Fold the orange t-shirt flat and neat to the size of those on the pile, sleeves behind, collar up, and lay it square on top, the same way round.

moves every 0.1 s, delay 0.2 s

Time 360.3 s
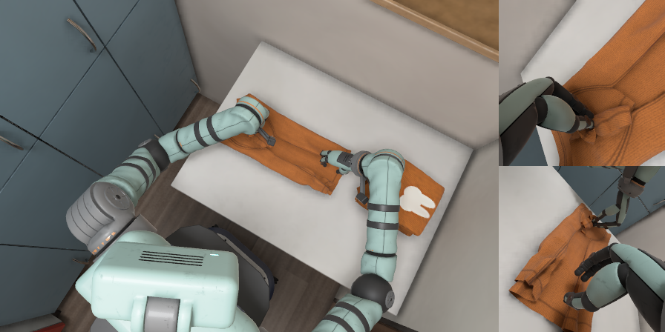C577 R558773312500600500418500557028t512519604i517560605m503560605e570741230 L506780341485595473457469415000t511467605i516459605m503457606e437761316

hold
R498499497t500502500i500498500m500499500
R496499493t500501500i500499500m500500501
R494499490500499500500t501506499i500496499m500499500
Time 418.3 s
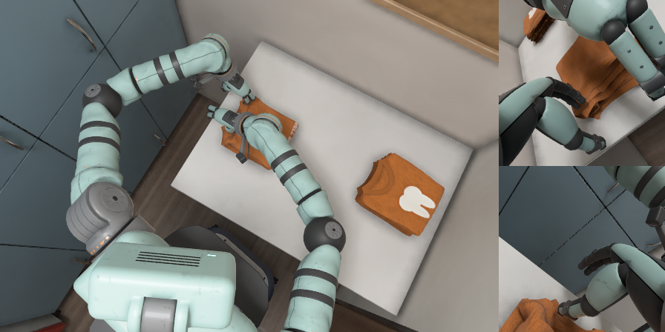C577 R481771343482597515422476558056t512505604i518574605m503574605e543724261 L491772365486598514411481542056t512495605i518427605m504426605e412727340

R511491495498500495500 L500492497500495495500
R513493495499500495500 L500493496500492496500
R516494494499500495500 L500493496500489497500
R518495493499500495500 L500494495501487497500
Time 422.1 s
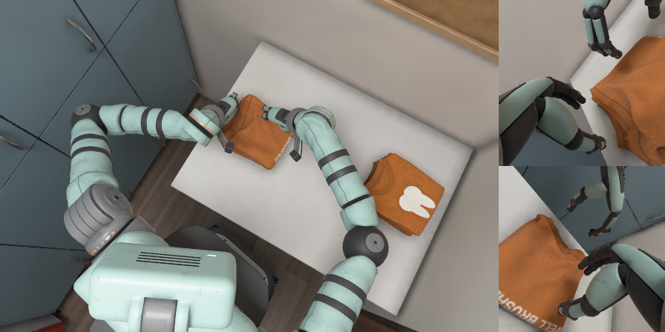C577 R521766341507599512419499559056t512505604i518574605m503574605e561715255 L487766348498600510450507414056t512495605i518427605m504426605e403738331

R505499496 L505499498500502500500 B500499508
R506498496501501500500 L506499498500502500500 B500499509
R507498496501502500500 L507498498500502500500 B500498509
R508498495500503500500 L509498498500502500500 B500498510
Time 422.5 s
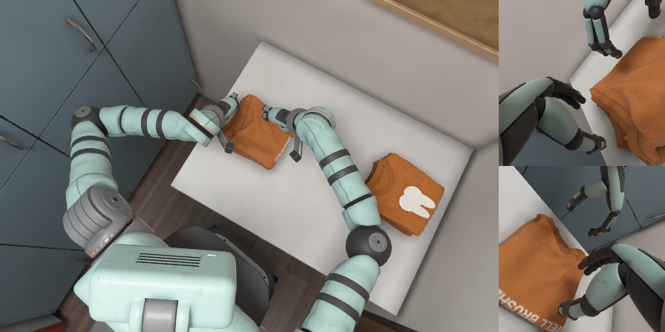C577 R520766341507599512419499559056t512505604i518574605m503574605e563715256 L487766348498600510450507414056t512495605i518427605m504426605e402739330

R509498495500503500500 L510498498500502500500 B500498512
R510498495500502500500 L510498498500503500500 B500498513
R509498494500502500500 L510498498500503500500 B500497514
R510498494500503500500 L511498497500503500500 B500497515
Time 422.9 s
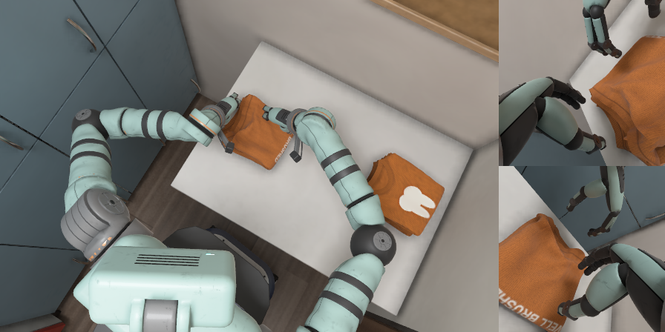C577 R521766341507599512419498559056t512505604i518574605m503574605e565714257 L487766348498600509450507414056t512495605i518427605m504426605e403740328

R511499493500503500500 L512498497500503500500 B501497516
R512499493500503500500 L513498498500503500500 B501497517
R513499494500504500500 L514499498500504500500 B500497517
R513498493500504500500 L514498497500504500500 B500497518
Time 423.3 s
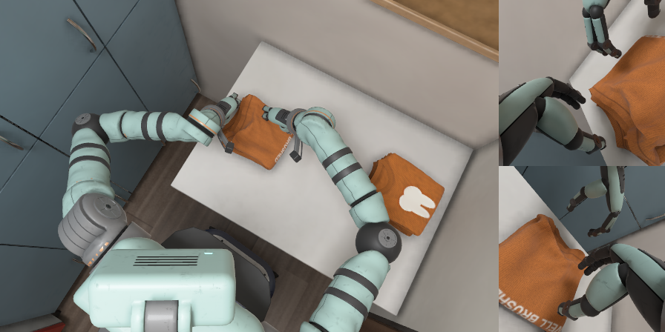C577 R521766341507599512419499559056t512505604i518574605m503574605e569714258 L487766348497600509450507414056t512495605i518427605m504426605e403741325

R513498492500504500500 L514497496501504500500 B500497519
R514498493500504500500 L515498497501504500500 B500497520
R514498492500504500500 L515499498500504500500 B500496521
R515499492500504500500 L516499497500504499500 B500496521
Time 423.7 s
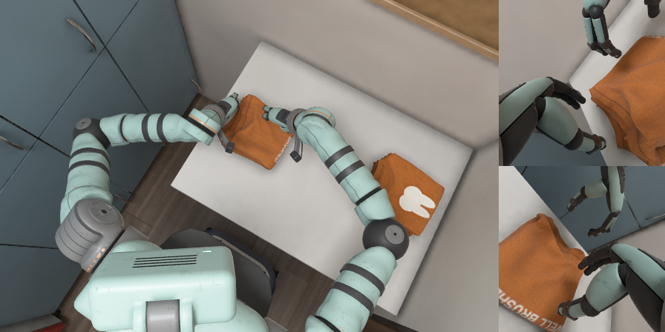C577 R521766341507599512419498559056t512505604i518574605m503574605e572714260 L487766348497599510449507414056t512495605i518427605m504426605e403741322

R516499492500504500500 L517498497500504499500 B500496522
R516498492500504500500 L517498497500505500500 B501496522
R516498492500505500500 L517498497500505500500 B501496522
R517499492500505500500 L517498497500504500500 B500496523
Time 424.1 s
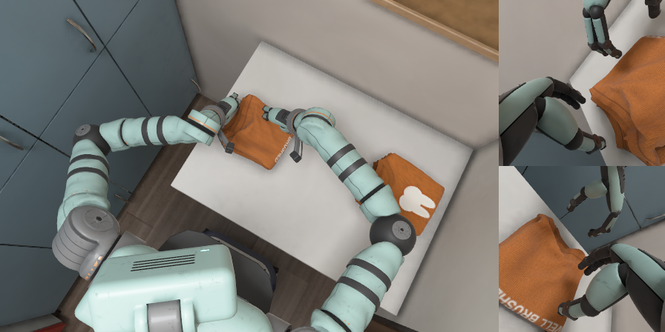C577 R521766341507599512419498559056t512505604i518574605m503574605e576713262 L487766347498600509450507414056t512495605i518427605m504426605e404742318

R516499491500505500500e511495491 L517498497500505500500 B500496524
R516498491500505500500 L518498497500505500500 B500496524
R517498492500504500500 L518498497500505500500 B500496524
R517499491500504500500 L518498497501505499500 B500496524
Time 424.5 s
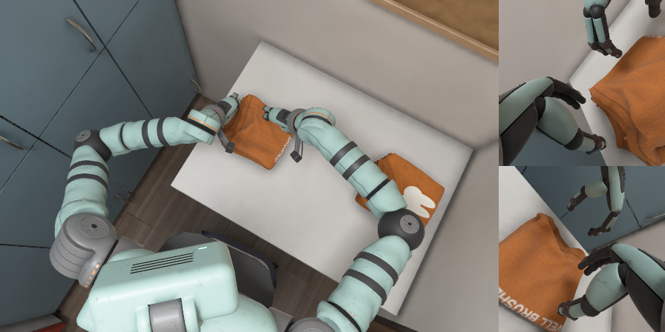C577 R521766341507599512420498559056t512505604i518574605m503574605e580711265 L487766348497600509449506414056t512495605i518427605m504426605e404742315

R517498491500505500500 L518499497501505499500 B501496524
R517499492500505500500 L518499497500505500500 B501496524
R517499492499505500500 L518498498500505500500 B500496524
R516498491499505500500 L518498497500505500500 B500496524
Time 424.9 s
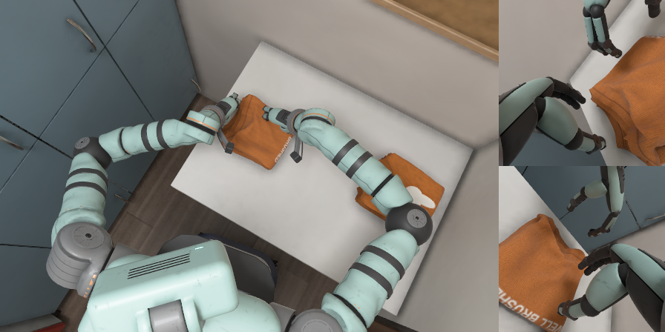C577 R521765341507599513419498559056t512505604i518574605m503574605e584710267 L487766348498600510449507414056t512495605i518427605m504426605e405742311

R516498491500505500500 L517498496500505500500 B500495525
R517499491500505500500 L518498497500504500500 B500495525
R517499491500505500500 L518498498500504500500 B500496524
R516498492500505500500 L518498497500505499500 B501496523
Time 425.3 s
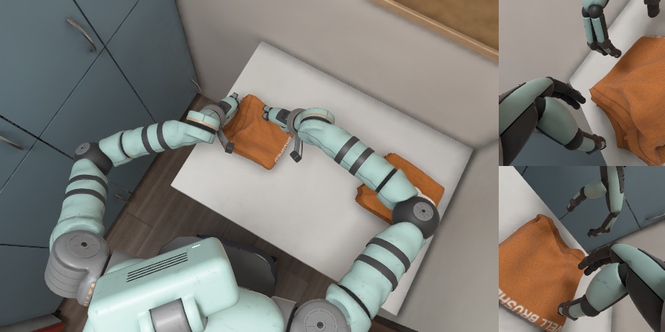C577 R521766341507599512419498559056t512505604i518574605m503574605e587709270 L487766347497600509449507414056t512495605i518427605m504426605e406742307

R515498493500504499500 L516499497500505499500 B501496523
R515499493500504500500 L516499498500505500500 B500496523
R515499492500505500500 L516498498500505500500 B500496523
R515498491500504500500 L516497496501504500500 B500496522
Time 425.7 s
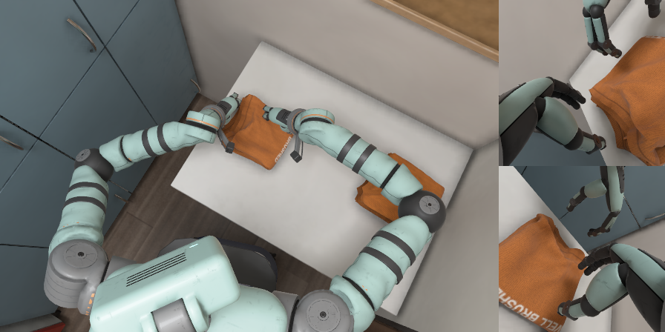C577 R521766341507599512419499559056t512505604i518574605m503574605e590708274 L487766348498600509450507414056t512495605i518427605m504426605e406741303

R515498492500504500500 L516498497501504500500 B500496521
R514498493500504500500 L516499498500504499500 B500497521
R513498493500504500500 L514499498500504500500 B501497520
R513499494500504499500 L513498498500504500500 B501496519
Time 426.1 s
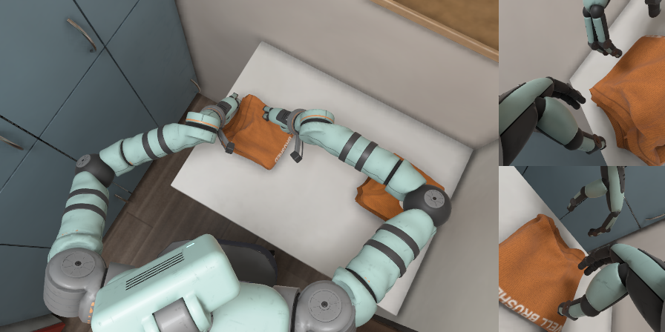C577 R521766340507599512419498559056t512505604i518574605m503574605e592707276 L487766347497600509450507414056t512495605i518427605m504426605e407741299

R513499494500504499500 L513498498500504500500 B500496519
R513499493500504500500 L514499497500504500500 B500497518
R511498493500503500500 L512498497500503499500 B500497517
R510498494500503500500 L511498498500503499500 B500497517
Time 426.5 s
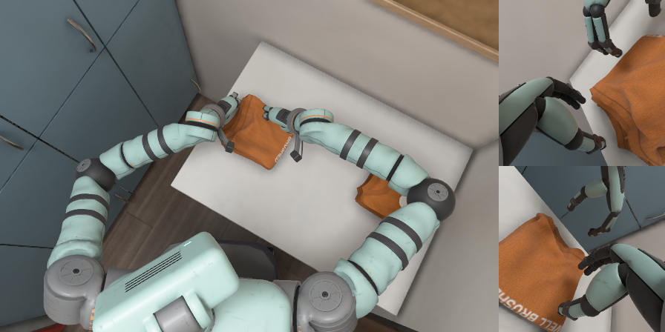C577 R521766341507599512419498559056t512505604i518574605m503574605e594706279 L487766348497600509449506414056t512495605i518427605m504426605e409740297

R510499494500503500500 L511499498500503500500 B500498516
R509499495500503500500 L510499498500503500500 B500498514
R508498495500503500500 L509498498501503500500 B500497513
R508498495500502500500 L508498498501503500500 B500497513
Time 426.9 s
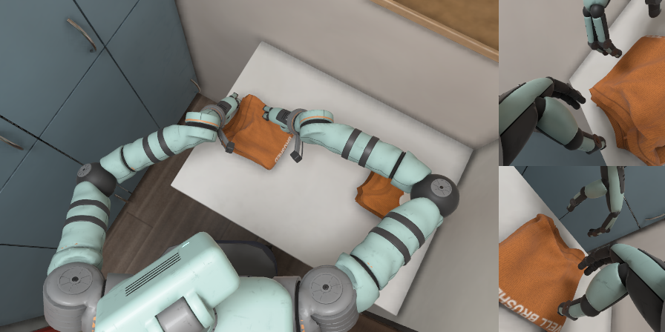C577 R521766341507599512419498559056t512505604i518574605m503574605e595705281 L487766348497600509450506414056t512495605i518427605m504426605e409740294

R508498496500502500500 L508498498500502500500 B500498512
R506499496500502500500 L507498498500502500500 B500499510
R505499496500502499500 L505498498500502499500 B500499509
R504498496 L505499498 B500498508
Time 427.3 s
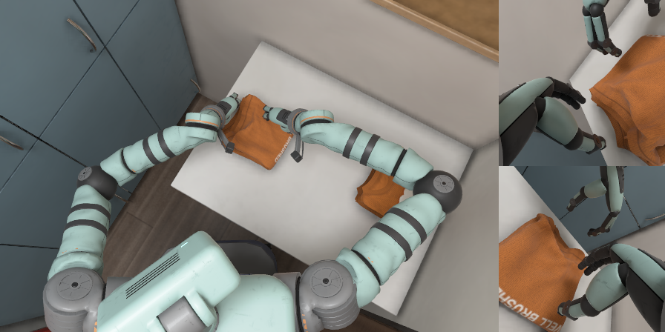C577 R521766341506599512419498559056t512505604i518574605m503574605e596704282 L487766347497600509450507414056t512495605i518427605m504426605e410739293

R504498497500501500500 L505499499500501500500 B500498507
R504498498 L504498499 B500499506
R503498498500501500500 L503498499500501500500 B500500505
R501498497 B500500504
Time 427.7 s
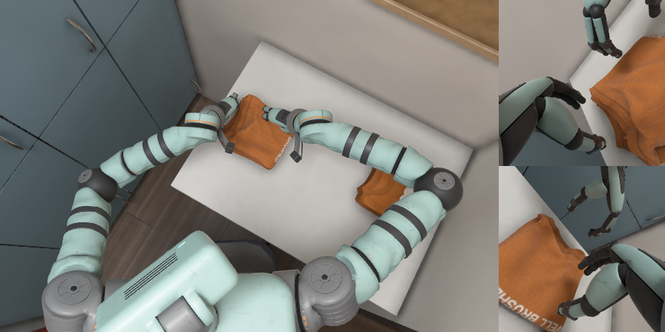C577 R521766341507599512419498558056t512505604i518574605m503574605e596703283 L487766348497600509450507414056t512495605i518427605m504426605e411739291

R500498498500501500500 L500498498
L500498498500501500500 B500499501
hold
R500499498
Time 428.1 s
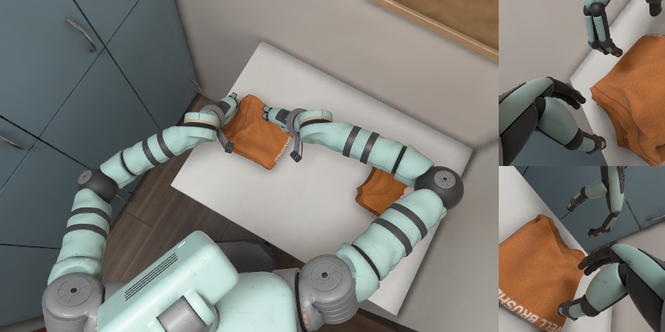C577 R521765341507599512419498559056t512505604i518574605m503574605e596703284 L487766347498600509450507414056t512495605i518427605m504426605e411739291

hold
hold
hold
R498498501499499500500t500507500i500494500m501494500 L498498497500498500500t500495500i500506500m500506500
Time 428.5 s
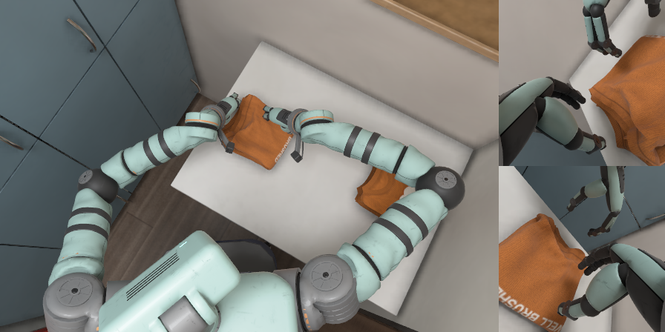C577 R521766341507599512419498559056t512505604i518574605m503574605e597703284 L487766347497600509450507414056t512495605i518427605m504426605e411739291

R498498504499498500500t500512500i500489500m501489500 L498498496499496500500t500489500i500512500m500511500
R497499506498498500500t500504500i500498500m500499500 L498499495499494499500t500497500i500502500m500501500
R496499508498497500500t501509500i500496500m500498500 L497499495499493499500t501492499i500505499m500502499
R495498508498497499500t500502500i500496500m500496500 L496499494498492499500t500498500i500503500m500504500
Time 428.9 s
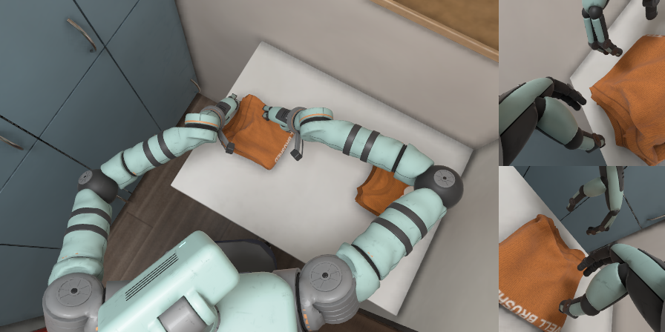C577 R521766342506599511418499557042t513512605i518567605m504567605e595703285 L487766347497600508453506412043t512489605i518434605m504433606e411740290

R494498508497497499500t500503500m500495500 L496499493498491499500t500496500i500505500m500505500
R494498510497496500500t500501500i500496500m500495500 L496499493498490499500t500497500m500505500
R493499510497495500500t500505499i500497499m500499499 L495499494498489499500t500495500i500502500m500501500
R493499511496495500500t501511498i500493499m500497499 L496499494498489499500t501489498i500506499m500503499
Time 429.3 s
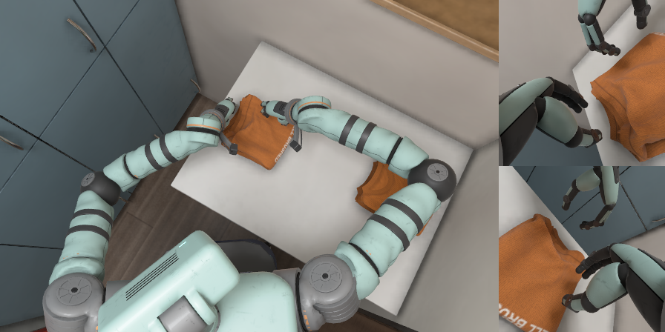C577 R519766346506600507415502553035t513516605i518563605m504564605e592703289 L485766344498600505465504406036t513485604i518438605m504436605e412742289

R492498511496495500500t500501500i500498500m500499500 L496499493497489499500t500499500i500501500m500501500
R491498510496495500500t500497501i500502501 L496499493497488500500t500502500i500499500
R490499510497495499500 L497500494497487500500
R489499511497495499500i500502500 L497500495497487499500e509502499
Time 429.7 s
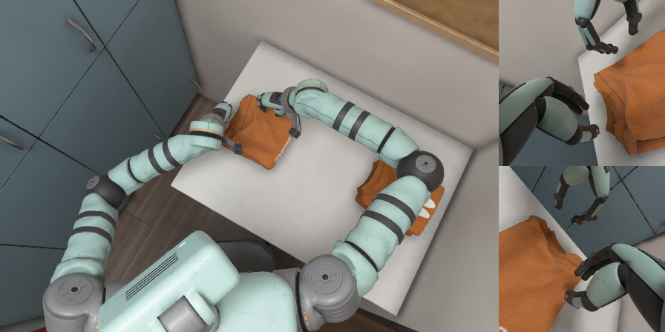C577 R516766351506600501411505546026t513521604i518559605m504562605e586705294 L484767342499600500482500402027t513479604i518441605m504438605e415744288

R489499510497496498500t500499500 L497500495497487499500e505498502
R489500509499497497500 L498501496497486499500e505494505
R488501509500497497500 L499501497496485499500e505492506
R488502509499497497500 L499501497496485498500e505490507
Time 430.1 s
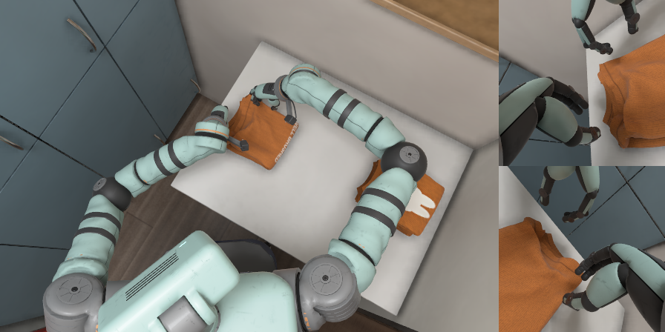C577 R511766356508600496408509539032t513517605i518561605m504562605e578707299 L483767340500600495502495400031t513482604i518439605m504438605e418744288

R489503508499497496500 L500502496496486498500e505491507
R489504507500498496500 L500502496495487499500e505490507
R489504507500498497500 L500503496496487499500e505489507
R489503506499498498500 L501502497497488499500e503488507
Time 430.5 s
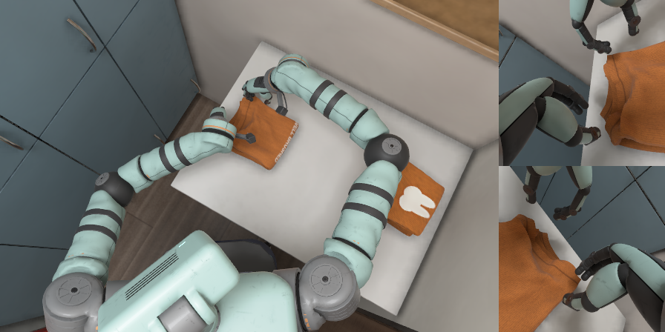C577 R507768361514599495407515535032t513517605i518561605m504562605e570708304 L483769338504599489524489404032t513482604i518439605m504438605e420740291

R490503505499498498500 L501502497496489499500e503488507
R491503504500498497500 L501502497496490499500e503490506
R492502503500498498500 L501502497497492499500
R493502503500498498500 L500501498498493499500e502493503
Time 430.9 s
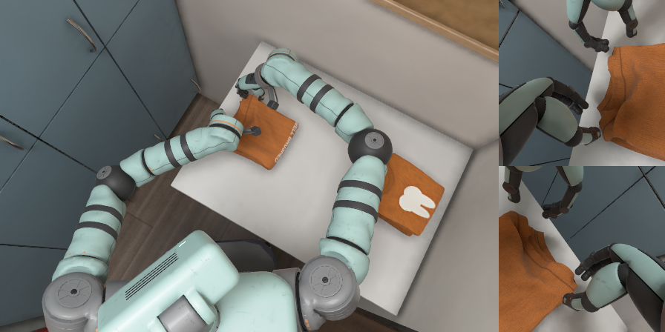C577 R503771364517598494407518531032t513517605i518561605m504562605e562709307 L484771337508598484541483411032t513482604i518439605m504438605e422736294

R494501502 L500501498499494499500
hold
L500499498499499500500e500497502
hold
